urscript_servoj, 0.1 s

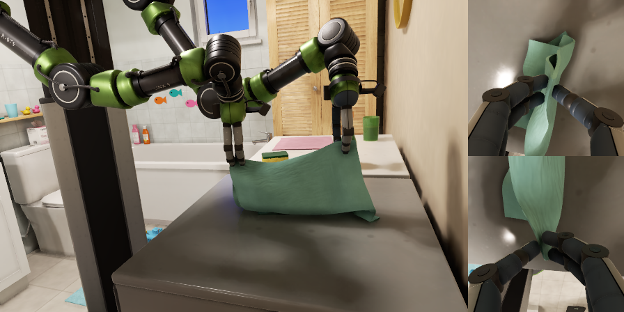R joints -50 43 57 41 -102 92, 431 300 991, -1 0 -100, 83 -56 0, 4, tips 0 -14 145, 12 4 146, -12 9 146. L joints 37 27 89 38 -98 121, 565 500 1013, 0 0 -100, 83 -55 0, 4, tips 0 15 145, 12 -5 146, -12 -8 146. Torso joints 695. Camera 1120 -10 1191, -89 39 -25, 42 90 -9
servoj([-0.8655, 0.7571, 0.9984, 0.7154, -1.7858, 1.6031]) # right
rq_move(248) # right
set_thumb([0.000, -0.014, 0.145]) # right
set_index([0.012, 0.004, 0.146]) # right
set_middle([-0.012, 0.009, 0.146]) # right
servoj([0.6405, 0.4736, 1.5567, 0.6576, -1.7162, 2.1201]) # left
rq_move(247) # left
set_thumb([0.000, 0.015, 0.145]) # left
set_index([0.012, -0.005, 0.146]) # left
set_middle([-0.012, -0.008, 0.146]) # left
set_torso([0.695])

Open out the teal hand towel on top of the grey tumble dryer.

servoj([-0.8256, 0.7124, 1.1545, 0.7499, -1.8333, 1.6479]) # right
rq_move(255) # right
set_thumb([0.000, -0.009, 0.143]) # right
set_index([0.012, -0.001, 0.144]) # right
set_middle([-0.012, 0.006, 0.144]) # right
servoj([0.5999, 0.5040, 1.5780, 0.6542, -1.7458, 2.1691]) # left
rq_move(255) # left
set_thumb([0.000, 0.008, 0.143]) # left
set_index([0.012, 0.000, 0.144]) # left
set_middle([-0.012, -0.004, 0.145]) # left
